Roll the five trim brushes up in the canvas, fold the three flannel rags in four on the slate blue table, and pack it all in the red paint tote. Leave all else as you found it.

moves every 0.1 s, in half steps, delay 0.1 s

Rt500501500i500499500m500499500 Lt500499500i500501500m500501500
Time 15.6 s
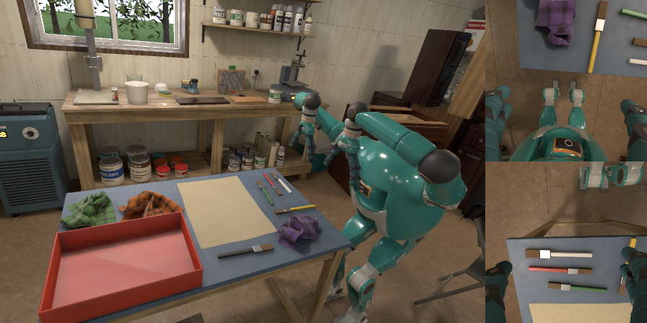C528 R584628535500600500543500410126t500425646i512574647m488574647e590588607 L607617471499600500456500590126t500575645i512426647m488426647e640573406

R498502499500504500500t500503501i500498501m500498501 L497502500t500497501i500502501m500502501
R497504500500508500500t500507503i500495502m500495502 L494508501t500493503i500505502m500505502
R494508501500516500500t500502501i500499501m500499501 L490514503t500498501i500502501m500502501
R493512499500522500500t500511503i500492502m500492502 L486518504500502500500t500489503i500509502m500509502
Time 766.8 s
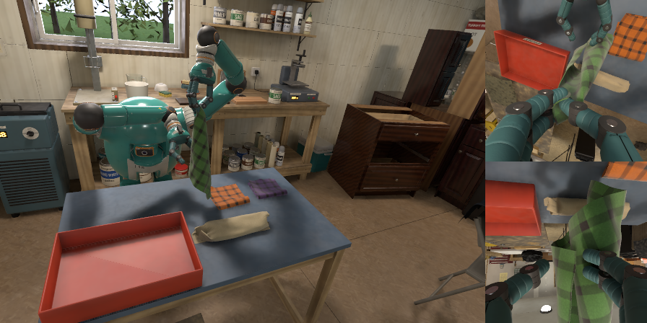C528 R462622475552547428581500558039t500471646i512528647m488528647e381585464 L472569470496592461579527555000t500500645i512494648m488496647e500560546

hold
hold
hold
hold
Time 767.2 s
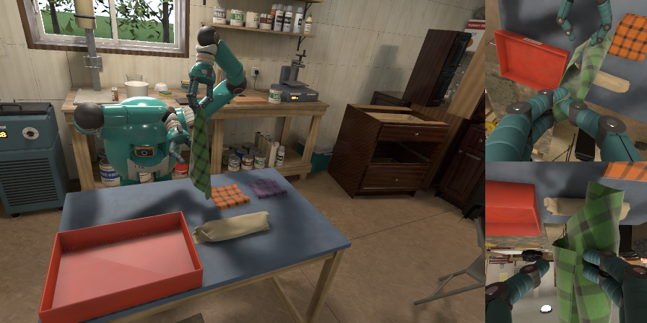C528 R462622475552547428581500558039t500471646i512528647m488528647e381585464 L472569470496592461579527555000t500500645i512494648m488496647e500560546

hold
hold
hold
hold
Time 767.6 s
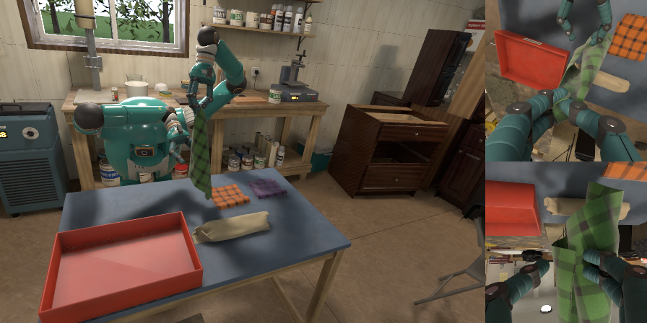C528 R462622475552547428581500558039t500471646i512528647m488528647e381585464 L472569470496592461579527555000t500500645i512494648m488496647e500560546

hold
hold
hold
hold
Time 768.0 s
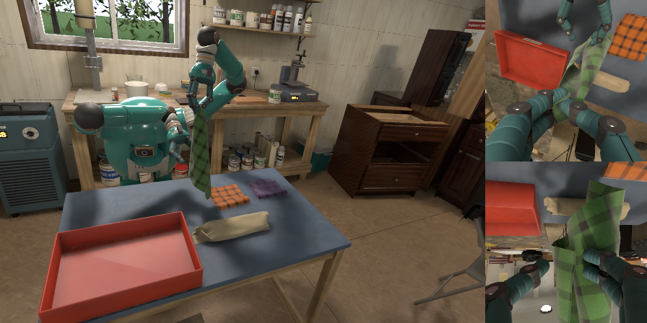C528 R462622475552547428581500558039t500471646i512528647m488528647e381585464 L472569470496592461579527555000t500500645i512494648m488496647e500560546

hold
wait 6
R502500497
R505500494
R506500489
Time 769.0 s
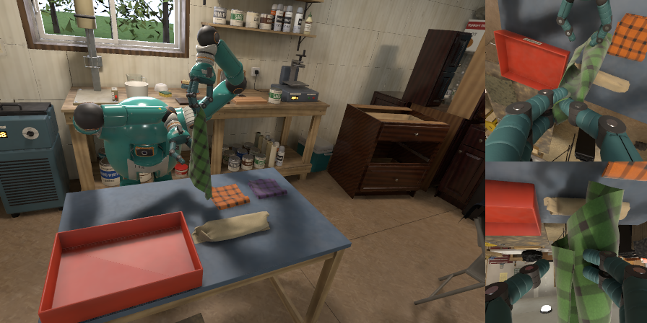C528 R463622474552547428581500558039t500471646i512528647m488528647e381585464 L472569470496592461579527555000t500500645i512494648m488496647e500560546

R507500488
R508500486
R508500486
R506500487
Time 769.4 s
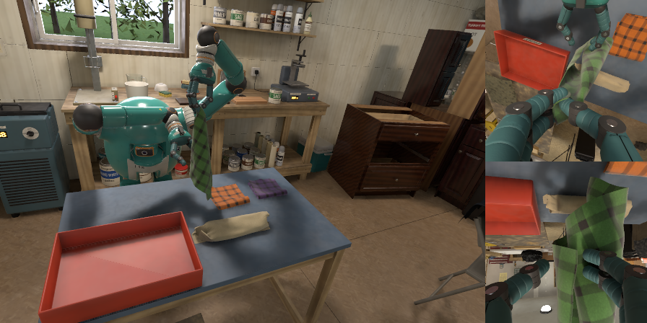C528 R464622472552547428581500558039t500471646i512528647m488528647e381586463 L472569470496592461579527555000t500500645i512494648m488496647e500560546

R504500485
R504500485
R502500484
R503500487
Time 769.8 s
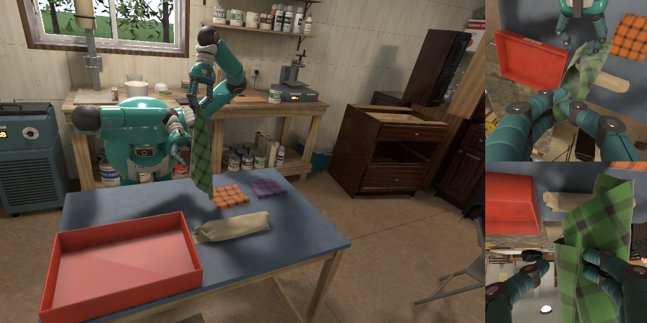C528 R465622469552547428581500558039t500471646i512528647m488528647e380586463 L472569470496592461579527555000t500500645i512494648m488496647e500560546

R502500491
hold
hold
hold
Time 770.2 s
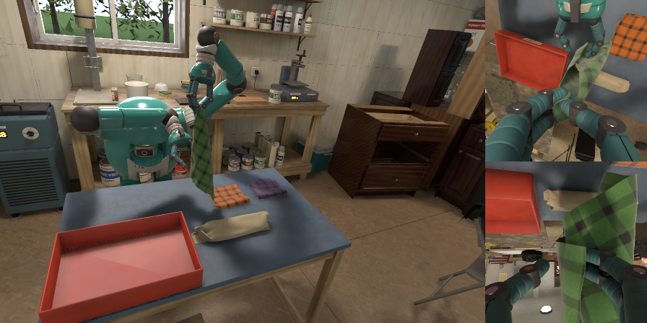C528 R466622467552547428581500558039t500471646i512528647m488528647e379587462 L472569470496592461579527555000t500500645i512494648m488496647e500560546

hold
hold
hold
hold
Rt500502500i500499500m500499500
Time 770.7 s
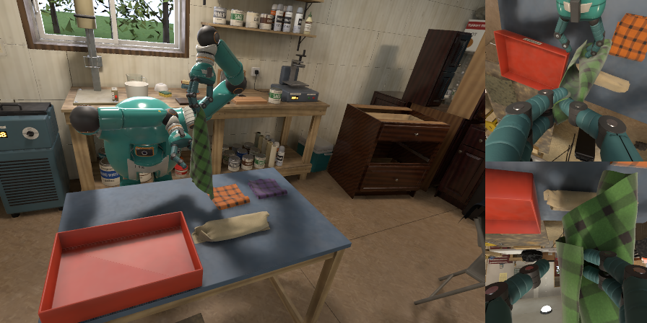C528 R466622467552547428581500558039t500471646i512528647m488528647e379587462 L472569470496592461579527555000t500500645i512494648m488496647e500560546

R502500501t500506498i500496499m500496499
R503500502t500504500i500496500m500497500
R503500502t500505499i500497500m500497500
R503500502t500511497i500492498m500492498
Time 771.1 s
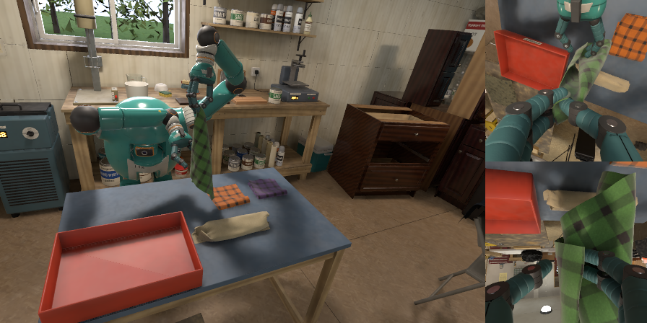C528 R466622468552547428581500558032t500476645i512525646m488525646e379587462 L472569470496592461579527555000t500500645i512494648m488496647e500560546

R503500502t500504500i500495500m500495500
R502500504t500503501
R502500504t500501502i500497501m500498501
Rt500503501i500496501m500496501
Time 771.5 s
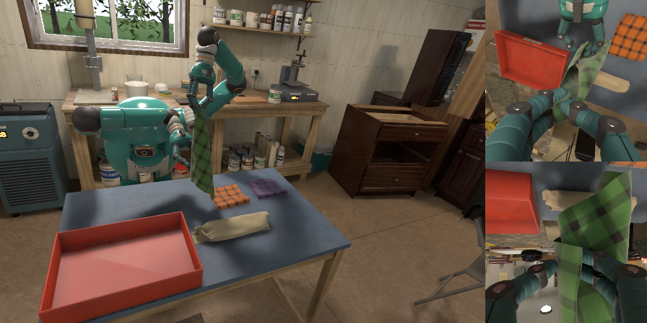C528 R466622468552547428581500558021t500481645i512520646m488520646e380587462 L472569470496592461579527555000t500500645i512494648m488496647e500560546

R503498502t500504500i500496500m500496500
Rt500504500i500495500m500495500
R503500502t500503500i500495500m500495500
Rt500508497i500494498m500494498
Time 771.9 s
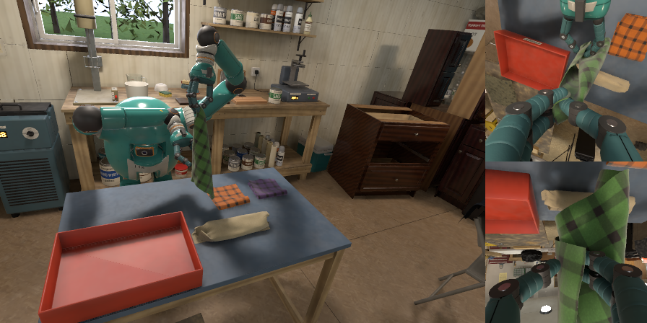C528 R467622469552547428581500558013t500485645i512515647m488516647e380587463 L472569470496592461579527555000t500500645i512494648m488496647e500560546

Rt500517493i500487495m500487495
Rt500522488i500483492m500483492
Rt500517491m500486494
Ri500486494
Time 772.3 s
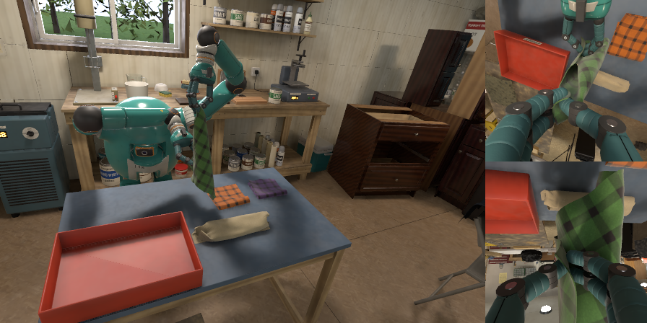C528 R467622469552547428581500558000t500495642i512508645m488507644e381587463 L472569470496592461579527555000t500500645i512494648m488496647e500560546

hold
hold
hold
hold
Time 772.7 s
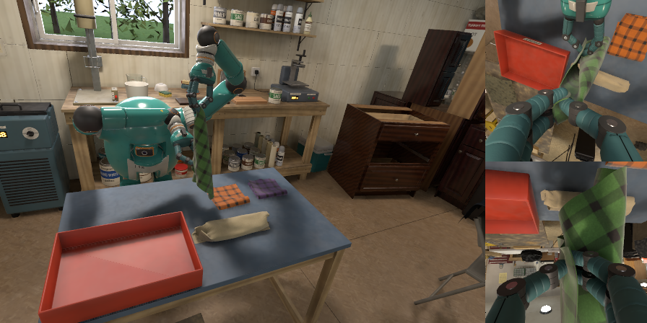C528 R467622469552547428581500558000t500496642i512508645m488506644e381587463 L472569470496592461579527555000t500500645i512494648m488496647e500560546

hold
hold
hold
hold
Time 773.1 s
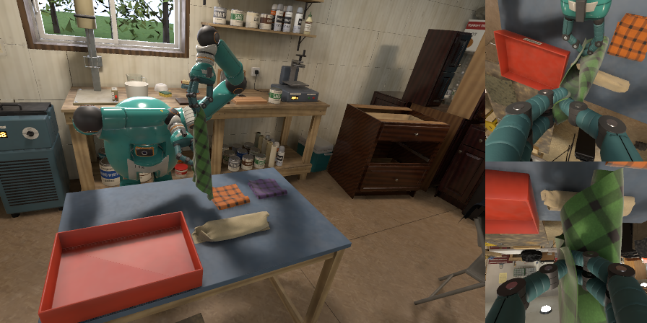C528 R467622469552547428581500558000t500495642i512508645m488506644e381587463 L472569470496592461579527555000t500500645i512494648m488496647e500560546

hold
hold
hold
hold
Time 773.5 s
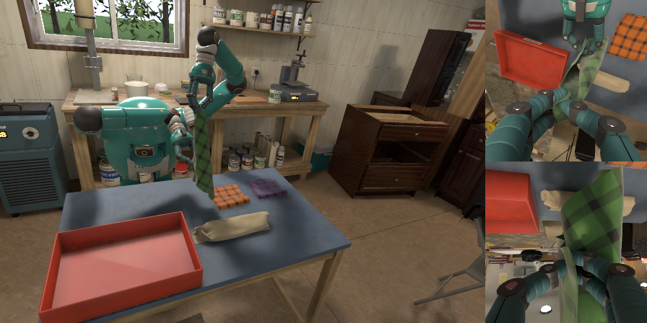C528 R467622469552547428581500558000t500495642i512508645m488506644e381587463 L472569470496592461579527555000t500500645i512494648m488496647e500560546

hold
hold
hold
hold
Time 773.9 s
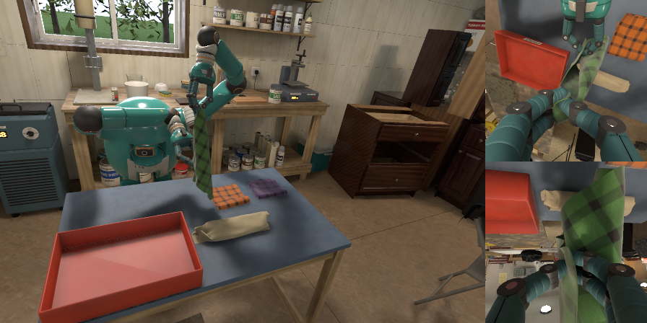C528 R467622469552547428581500558000t500495642i512508645m488506644e381587463 L472569470496592461579527555000t500500645i512494648m488496647e500560546

R494500501502496501500 L500500500500504497500
R492500501502490501500 L499500502501510496500
R486498502502484501500 L496502505499518494500
R482498501502480504500e455494482 L495504506501522493500
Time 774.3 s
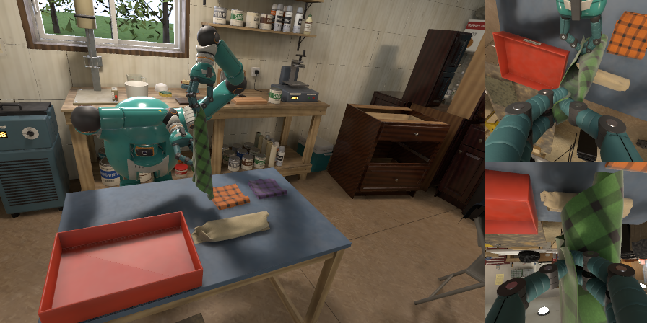C528 R466622469554547430579500561000t500495642i512508645m488506644e379587462 L472569470496592461581526552000t500500645i512494648m488496647e500560545

R480498499502478504500 L496504505500524490500
R480498499503478502500 L495502506500524490500
R479500501503478502500 L495502506499524492500
R479498501503478502500 L497504508501524493500
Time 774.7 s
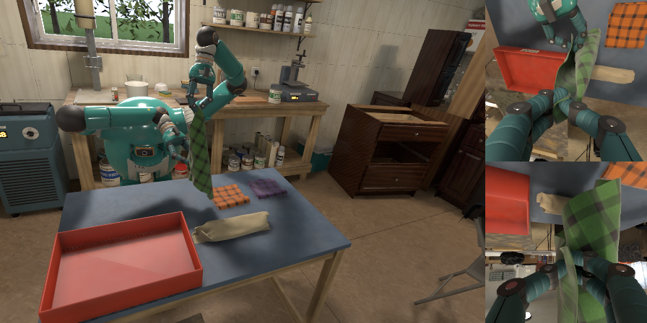C528 R462622469563549440569501573000t500495642i512508645m488506644e368587457 L471570471496592462591520537000t500500645i512495648m488495647e500561545

R480496499503478502500 L497504508501524493500
R480498499502478504500 L497502508500524490500
R479498501502476504500 L497502508500524490500
R477496500502476501500 L497504508500524490500
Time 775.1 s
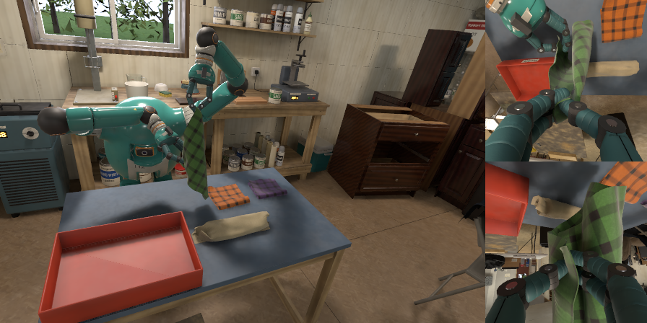C528 R458621470571552452556501583000t500495642i512508645m488506644e357588454 L470570473495593463597514520000t500500645i512496648m488494647e501562546

R477496497503478502500 L497504508499524492500
R478494498503478502500 L495504509499524492500
R478496498502478504500 L495504509502524491500
R477496497501478506500e446496503 L495504509502526491500
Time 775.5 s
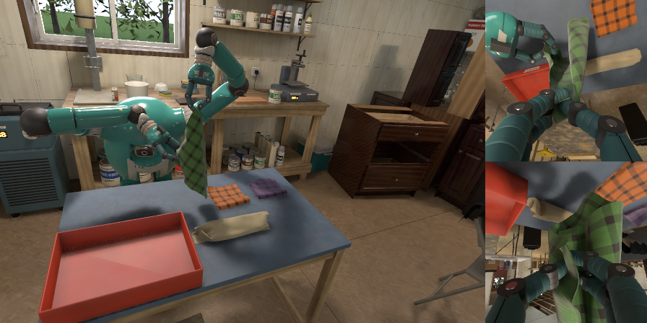C528 R453620470577554466541500591000t500495642i512508645m488506644e344590452 L469571475495593463600507503000t500500645i512496648m488494647e502562546

R477496497502478507500 L495504506502526491500
R476494499501476508500 L495502509500524490500
R476494499501476508500m500489495 L495504509499524492500
R476492499501478508500 L497504510501524493500
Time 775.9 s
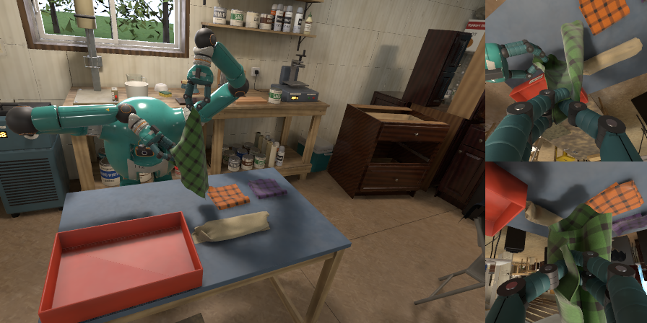C528 R448620470579558479525501597000t500495642i512508645m488506644e334590453 L468572477495594465599500484000t500500644i512496648m488494647e503563546

R475492496501478508500 L497504510502524491500
R475492496501476506500 L497504510502524491500
R474492497501476506500 L495504509502524491500
R472492496501476508500 L495506509502524491500
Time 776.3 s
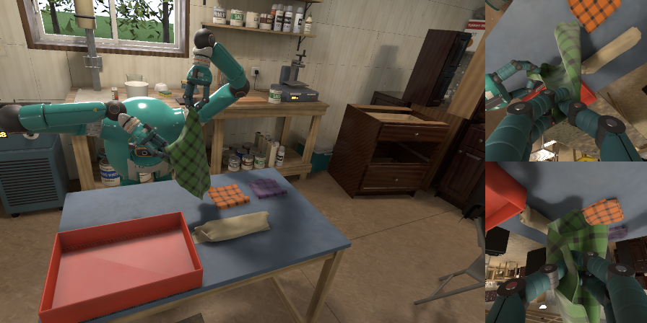C528 R443618470578562493508501600000t500495642i512508645m488506644e326591454 L467573479495594467594494466000t500500644i512496648m488494647e503564546

R472490496501476508500 L496506512502524491500
R472490496501476508500 L496504512501524493500
R474490497499476507500m500489495 L496504512499524492500
R474490497499478507500 L496506512500524490500
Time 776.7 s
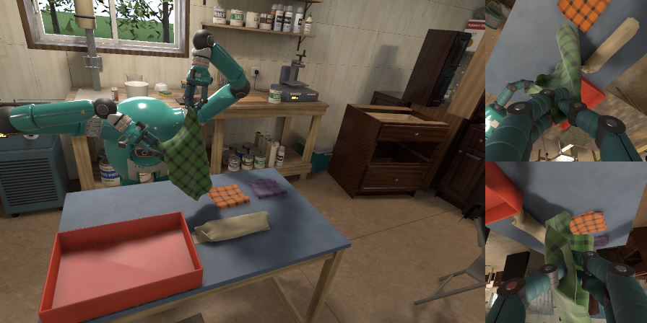C528 R436615469574567508489501599000t500495642i512508645m488506644e321593455 L466574481495595469585488448000t500500644i512496648m488494647e505565546

R477492497501482506500e493502502 L497504510501520493500
R484494498502486504500i500486494e495496503 L498502506501514496500
R493496499500492503500e500500500 L498502503501508498500
Rt500516491
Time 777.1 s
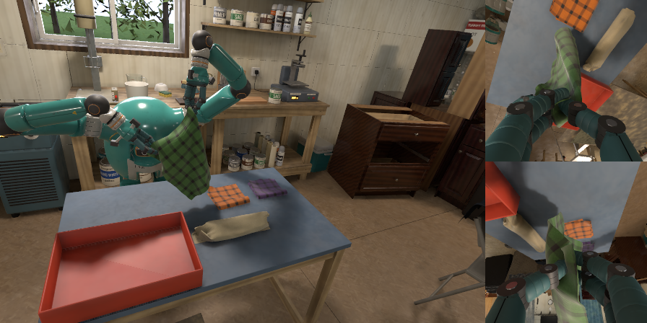C528 R432614468570569517477500597000t500495642i512507645m488506644e319593455 L465575483496595469577484438000t500500644i512496648m488494647e505565546

L500500500
hold
hold
hold
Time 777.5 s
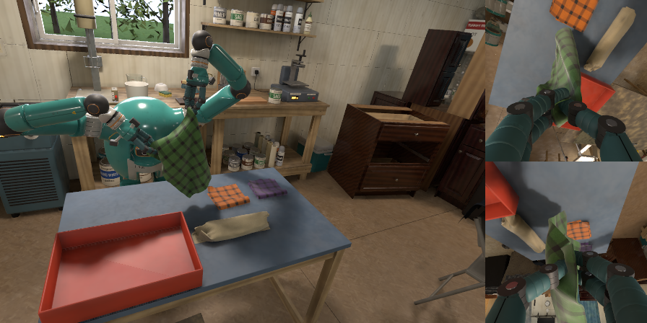C528 R432614469570569517476500597000t500495642i512507645m488506644e320594455 L465575483495595470576484437000t500500644i512496648m488494647e505565546

hold
hold
hold
hold
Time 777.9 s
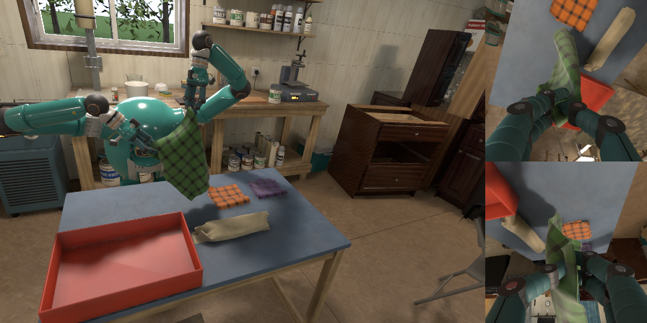C528 R432614469570569517476500597000t500495642i512507645m488506644e320594455 L465575483495595470576484437000t500500644i512496648m488494647e505565546

hold
hold
hold
hold
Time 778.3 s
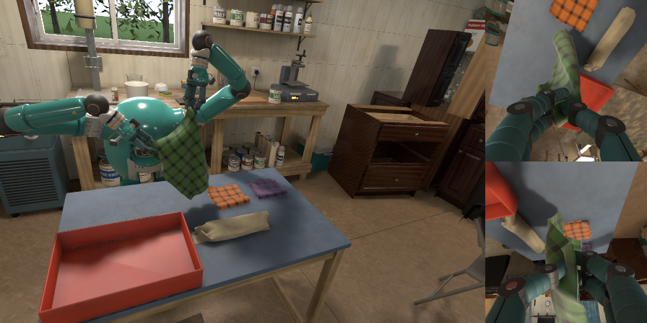C528 R432614469570569517476500597000t500495642i512507645m488506644e320594455 L465575483495595470576484437000t500500644i512496648m488494647e505565546

hold
hold
hold
hold
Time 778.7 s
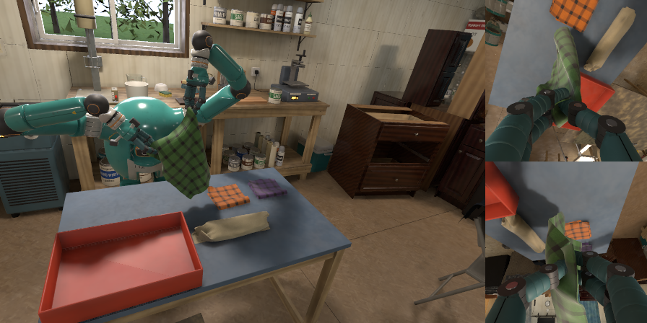C528 R432614469570569517476500597000t500495642i512507645m488506644e320594455 L465575483495595470576484437000t500500644i512496648m488494647e505565546

hold
hold
hold
hold
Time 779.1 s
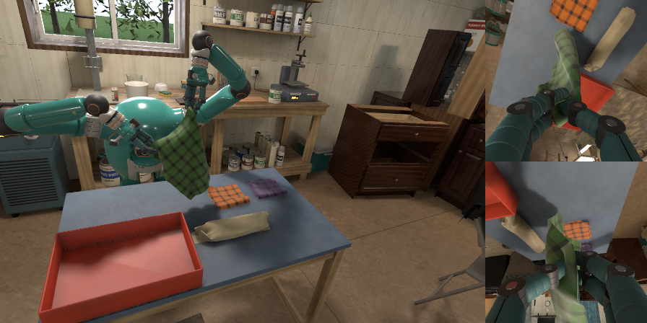C528 R432614469570569517476500597000t500495642i512507645m488506644e320594455 L465575483495595470576484437000t500500644i512496648m488494647e505565546

hold
R492498501498498503500 L499502504500504497500
R482496501492496507500 L497504508501508496500
R475490503489494511500 L496508512502510494500e501496508
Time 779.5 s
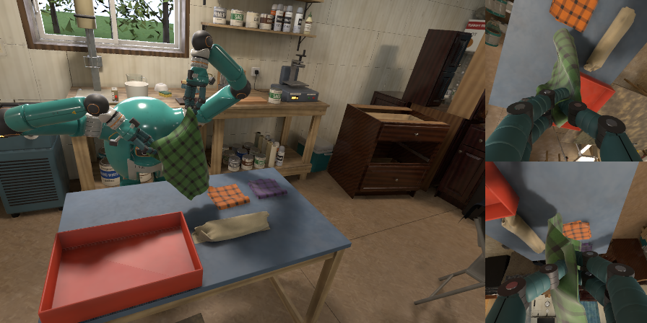C528 R431614469569570517476500597000t500495642i512507645m488506644e319594455 L465575484496595470575483437000t500500644i512496648m488494647e505565546

R468488505486492514500m500488495 L495510516503512492500
R467486507486490514500 L495512519502514491500
R468486508486490514500 L492512519502516491500
R468486508485490516500 L491514521503516492500
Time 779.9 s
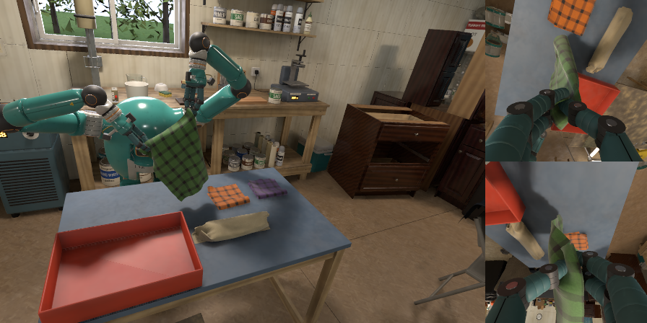C528 R425612469562578513470508595000t500495642i512507645m488505644e318590456 L464578487498596472569481430000t500500644i512496648m488494647e506565547

R467484510485490516500 L491514521503514492500
R470484512485490516500 L491514521503514492500
R472484513485490516500 L491516521503514492500
R472482513486494514500e504474511 L491518524502512491500
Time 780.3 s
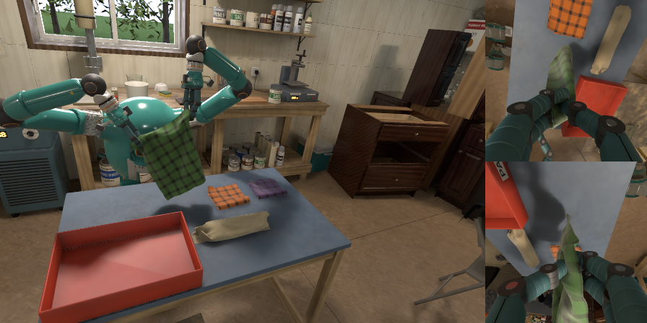C528 R417608471550586507461515591000t500495642i512507645m488505645e319585458 L462581492501597474558478422000t500500644i512496648m488494647e507566549

R473482515486498514500e503472512 L491518524502512491500
R474482517486502517500e509470512 L490518525503510492500
R474480517488504518500 L489520527505508494500
R475478519489504517500 L489520527504506495500
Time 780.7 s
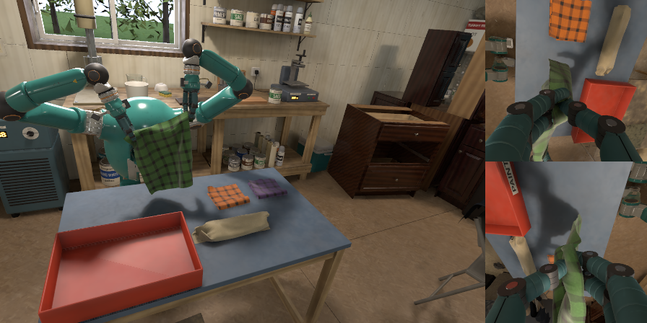C528 R411605474541591500458519589000t500495642i512507645m488505645e320581460 L460585497505597475551476417000t500500644i512496648m488494647e508566550

R474478520488504516500 L488522528502508494500
R475478521488504516500 L486524530503508492500
R478478521488504516500i500486494 L488524528503506492500
R482482516490504513500 L490520523502506494500
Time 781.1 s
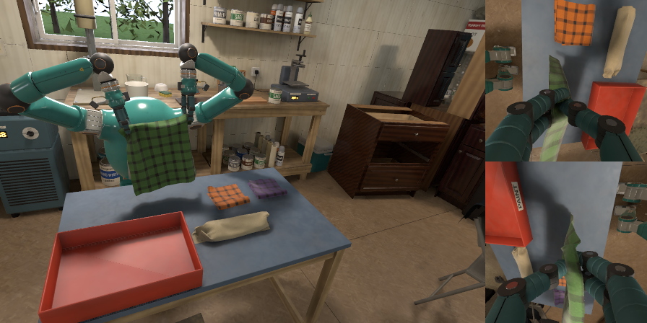C528 R405600478530595490458523588000t500495642i512507645m488505645e323575463 L457590503508597477545476414000t500499644i512496648m488494647e508567551

R487486513493502509500 L494514518
R492492507 L495506509501502498500
hold
hold
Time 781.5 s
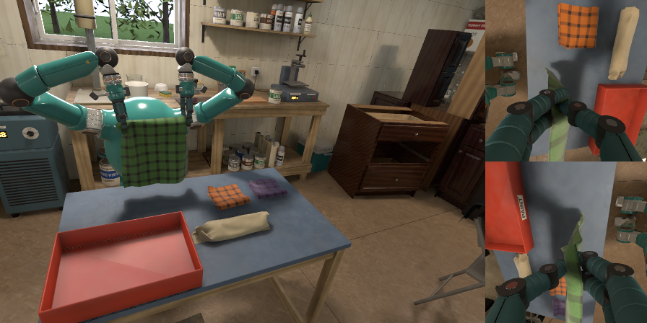C528 R402597481523596484458525587000t500495643i512507645m488505645e325571464 L456593507511597478542476413000t500499644i512496648m488494647e509567552

hold
hold
hold
hold
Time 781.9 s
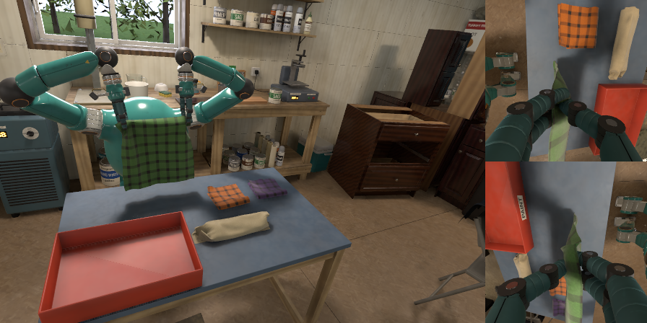C528 R402597481523596484458525587000t500495643i512507645m488505645e325571464 L456593507511597478542476413000t500499644i512496648m488494647e509567552

hold
hold
hold
hold
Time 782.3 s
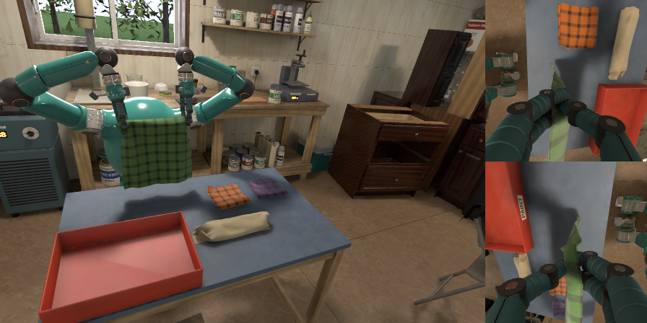C528 R402597480523596484458525587000t500495643i512507645m488505645e325571464 L456593507511597478542476413000t500499644i512496648m488494647e509567552

hold
hold
hold
hold
